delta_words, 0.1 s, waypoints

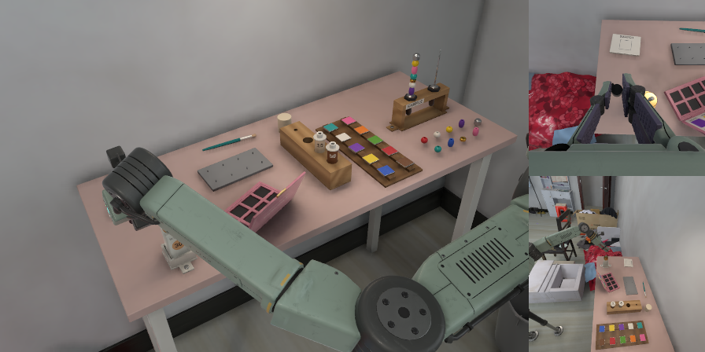R -277 574 633, -34 74 58, 86 0 50, 17. Base. Camera 728, -4 63 78, 100 7 0

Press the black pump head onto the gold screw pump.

R right 26 up 36 away 10 ccw 7 close 17 B499500500
